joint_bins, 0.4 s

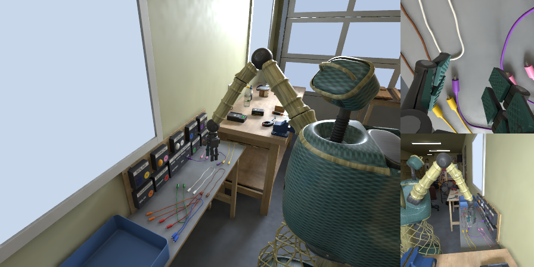R joints 143 28 0 118 -46 -29 -17, 633 -368 84, 2 3 -100, 66 -75 -1, 56. Torso joints 622. Base. Camera 325 843 942, 27 -84 -48, -96 -29 -2

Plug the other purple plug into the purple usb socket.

130 141 126 139 102 129 82 128 128 128 128 128
